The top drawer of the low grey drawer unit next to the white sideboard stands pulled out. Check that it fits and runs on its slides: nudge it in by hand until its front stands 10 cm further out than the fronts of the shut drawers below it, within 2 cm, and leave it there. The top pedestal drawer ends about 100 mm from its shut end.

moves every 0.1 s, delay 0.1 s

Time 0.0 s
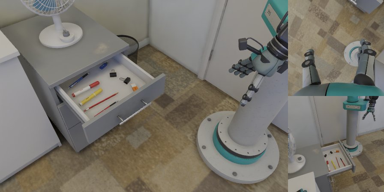C548 R574611366462592501516505599106t500436622i519562623m500562623r481562623

hold
R495505500501498500500
R488512501502495500500
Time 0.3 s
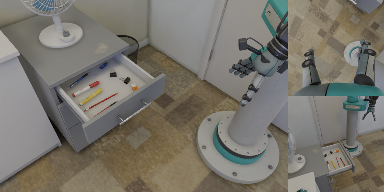C548 R573612366462592501515505599106t500436622i519562623m500562623r481562623

R479521502504493500500
R472528503505491501500
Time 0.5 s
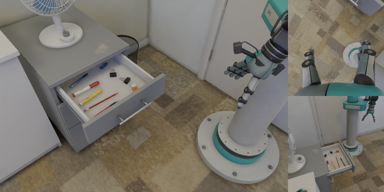C548 R569616366462592502509502600106t500436622i519562623m500562623r481562623

R467534503506488501500
R463537504506487500500
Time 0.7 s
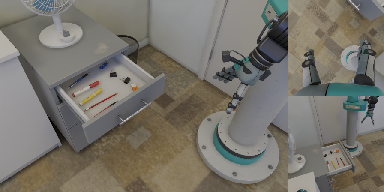C548 R562623367461592502501498600106t500436622i519562623m500562623r481562623

R461539505507486500500
R460540505507486500500
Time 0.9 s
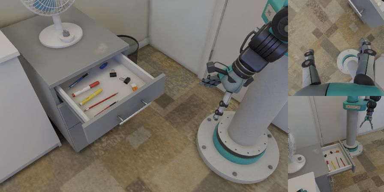C548 R553632368461592503490492599106t500436622i519562623m500562623r481562623

R460540505507486500500
R460539506506486501500
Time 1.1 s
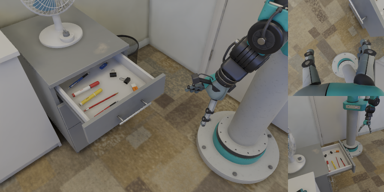C548 R545641369461592504480487597106t500436622i519562623m500562623r481562623

R460539508506486501500
R460539509507486500500
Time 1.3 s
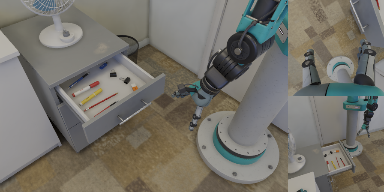C548 R536649371461592504470483594106t500436622i519562623m500562623r481562623

R460539510507485500500
R460538511506485500500
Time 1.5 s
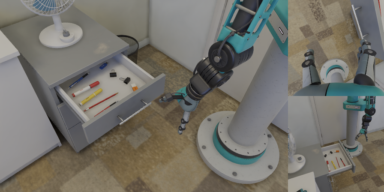C548 R527658373461592505460478589106t500436622i519562623m500562623r481562623

R462535512506487500500
R466531514505488500500
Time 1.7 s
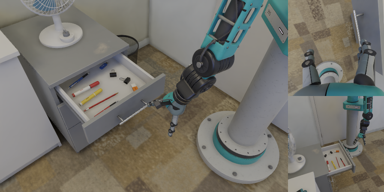C548 R519666376461592505451474583106t500436622i519562623m500562623r481562623

R472525514504490501500
R478519514503493501500
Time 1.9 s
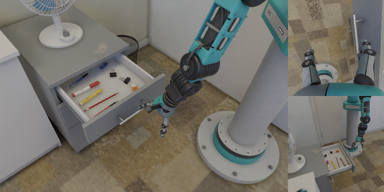C548 R513671379460592505445472579106t500436622i519562623m500562623r481562623

R487511510502496500500
R495504505501498500500
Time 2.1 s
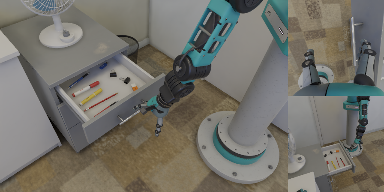C548 R509674382460591505442470576106t500436622i519562623m500562623r481562623

R499500500
hold
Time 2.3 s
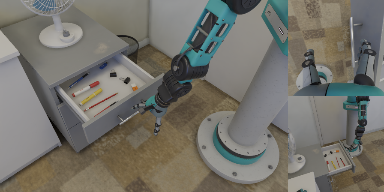C548 R509674382460591505442470576106t500436622i519562623m500562623r481562623

hold
R498501502
R494503506
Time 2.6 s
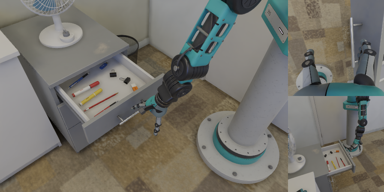C548 R509674382460591505442470576106t500436622i519562623m500562623r481562623

R491505509
R490506511
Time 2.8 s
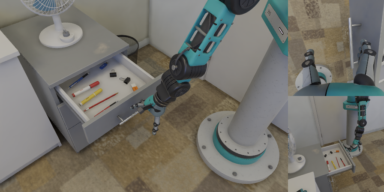C548 R507675384460591505442470576106t500436622i519562623m500562623r481562623

R489506513501500501500
R489504513
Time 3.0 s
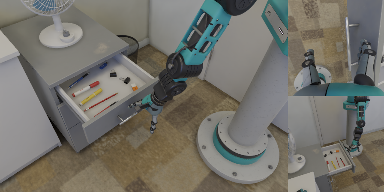C548 R505677387459591506442469575106t500436622i519562623m500562623r481562623

R487503514
R485502517
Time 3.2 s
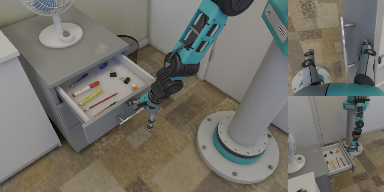C548 R502677389459591506442469575106t500436622i519561624m500561624r481561624

R480501522501500501500
R477501525i500502499r500503499
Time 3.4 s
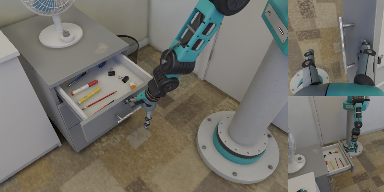C548 R498678394459591507442468575106t500436622i519561624m500561624r481560624

R476500525m500503499
R476500526500500501500i500503499r500504499
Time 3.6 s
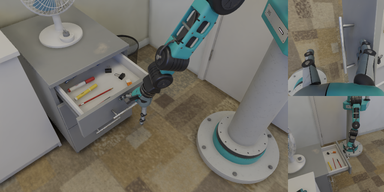C548 R493678399458591507442468575106t500436622i519561624m500561624r481561624

R476500526501500501500m500503499r500504498
R475500526m500504498
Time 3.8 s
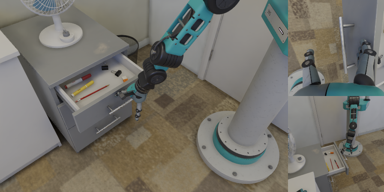C548 R489678404458590507442467575106t500436622i519562624m500561624r481561624

R477500525501500501500i500503499r500505498
R479500523r500505498
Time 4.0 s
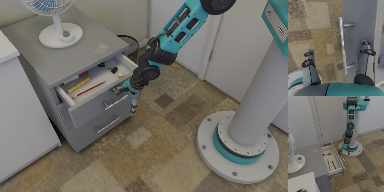C548 R484678409457590508442466574106t500436622i519562624m500562623r481561624

R482500519
R485499516i500502499m500503499
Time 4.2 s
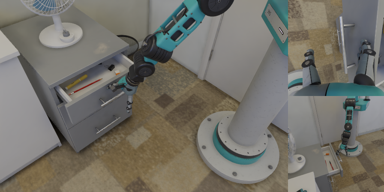C548 R480678413457590508442466574106t500436622i519563623m500563623r481562623

R489500512501501501500r500504498
R492500508r500504498
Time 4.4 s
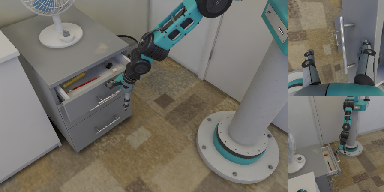C548 R478678416457590509443466574106t500436622i519563623m500563623r481562623

R496500505
Ri500501499
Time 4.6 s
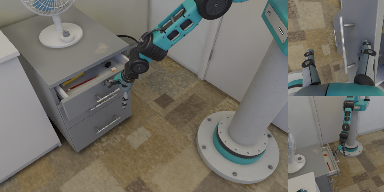C548 R477678417457590509443465574106t500436622i519564623m500563623r481563623

Rm500502499
Ri500499500
hold
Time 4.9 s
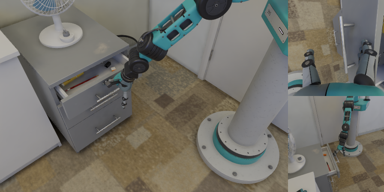C548 R477678417457590509443465574106t500436622i519564622m500563623r481563623

R503497496
R510493491499500500500
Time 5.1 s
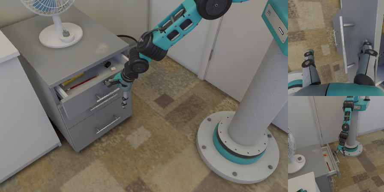C548 R477678417457590509443465575106t500436622i519563623m500564623r481563623

R519487485m500499500r500501500
R527481483499500499500m500498501r500498501
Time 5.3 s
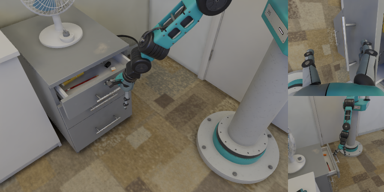C548 R481675414457590508443465575106t500436622i519563623m500565622r481566622

R533476484499500498500
R535473486498500498500r500497501
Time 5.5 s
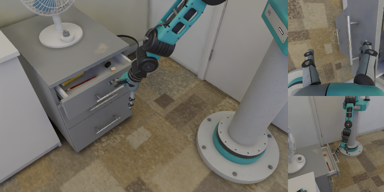C548 R488670410457590508443467575106t500436622i519563623m500563623r481564622

R535473490
R535473492499500498500
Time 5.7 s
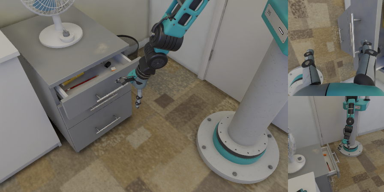C548 R495664408458590506443468575106t500436622i519563623m500563623r481563623

R530477495499500498500
R523482497
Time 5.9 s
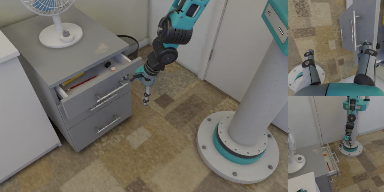C548 R502659406459591506442469576106t500436622i519563623m500563623r481563623

R514489498
R506495499500500499500
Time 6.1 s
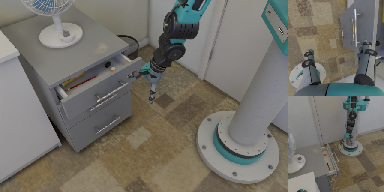C548 R506656406459591506442469576106t500436622i519563623m500563623r481563623

hold
hold
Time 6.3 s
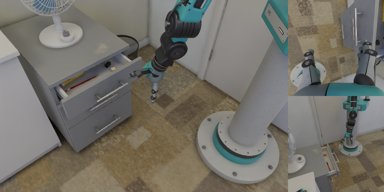C548 R506656406460591505442470576106t500436622i519563623m500563623r481563623

hold
hold
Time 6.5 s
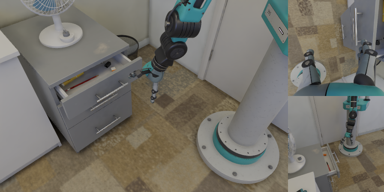C548 R506656406460591505442470576106t500436622i519563623m500563623r481563623

hold
hold
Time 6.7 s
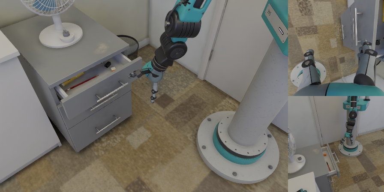C548 R506656406460591505442470576106t500436622i519563623m500563623r481563623

hold
hold
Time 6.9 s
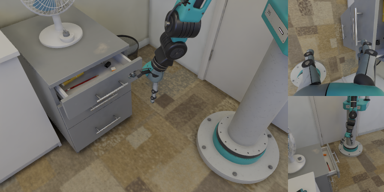C548 R506656406460591506442470576106t500436622i519563623m500563623r481563623

done
